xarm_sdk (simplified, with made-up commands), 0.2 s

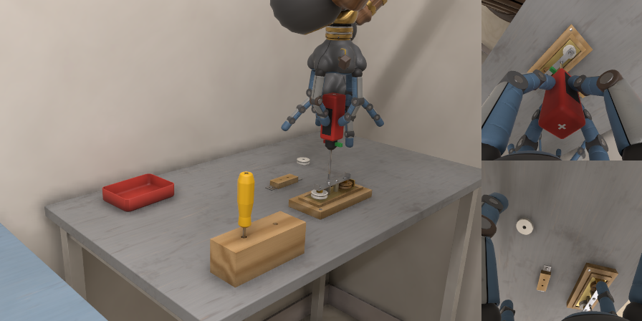R 268 -650 119, 0 0 -100, -26 96 0, 195, tips 0 -110 179, 145 0 158, 0 109 179, -145 0 158. L 311 -397 222, -1 0 -100, 71 71 0, 35, tips 0 27 178, 27 0 178, 0 -28 178, -28 0 179. Base. Camera 496 803 519, 2 -95 -32, -100 -3 2
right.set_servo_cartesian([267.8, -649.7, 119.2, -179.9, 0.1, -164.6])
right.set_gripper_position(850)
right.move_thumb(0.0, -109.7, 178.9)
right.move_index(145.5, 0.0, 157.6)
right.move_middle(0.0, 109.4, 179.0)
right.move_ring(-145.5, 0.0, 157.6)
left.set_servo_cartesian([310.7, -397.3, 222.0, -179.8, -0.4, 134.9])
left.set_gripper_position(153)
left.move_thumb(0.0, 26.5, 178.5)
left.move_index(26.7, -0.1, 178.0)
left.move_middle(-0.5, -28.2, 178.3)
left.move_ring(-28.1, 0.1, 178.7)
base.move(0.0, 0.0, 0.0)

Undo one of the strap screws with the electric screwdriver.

right.set_servo_cartesian([268.0, -649.9, 118.9, -180.0, 0.1, -164.7])
right.move_thumb(0.0, -109.6, 178.9)
right.move_index(145.3, 0.0, 157.7)
right.move_ring(-145.3, 0.0, 157.7)
left.set_servo_cartesian([310.1, -396.4, 214.7, -180.0, -0.6, 134.9])
left.set_gripper_position(88)
left.move_thumb(-1.0, 4.5, 166.5)
left.move_index(-4.0, 0.1, 159.5)
left.move_middle(-0.3, 3.5, 160.6)
left.move_ring(4.0, 0.9, 159.7)
base.move(-0.2, -0.1, 0.0)
